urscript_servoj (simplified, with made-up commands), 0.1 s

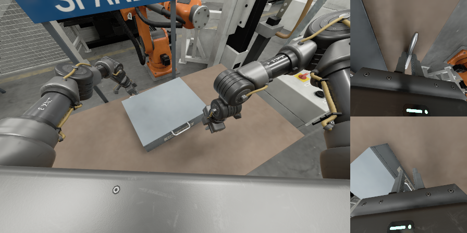R joints 99 19 -115 134 -69 -20 94, 401 -143 968, 19 6 -98, -93 -30 -20, 23. L joints 78 19 -115 33 -47 29 54, 702 291 845, 16 -30 -94, 89 46 0, 15. Torso joints 810. Base. Head 2 58. Camera 120 2 1491, 53 2 -85, 4 -100 0
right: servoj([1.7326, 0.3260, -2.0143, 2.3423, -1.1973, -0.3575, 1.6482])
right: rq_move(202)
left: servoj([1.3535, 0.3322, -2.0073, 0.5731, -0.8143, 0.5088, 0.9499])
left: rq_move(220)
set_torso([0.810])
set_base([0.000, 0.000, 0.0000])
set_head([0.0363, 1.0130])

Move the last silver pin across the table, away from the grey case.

right: servoj([1.7322, 0.3268, -2.0146, 2.3426, -1.1971, -0.3584, 1.6477])
left: servoj([1.3905, 0.3866, -1.9689, 0.6718, -0.8516, 0.4600, 0.9509])
left: rq_move(255)
set_base([0.000, 0.000, -0.0003])
set_head([0.0383, 1.0132])
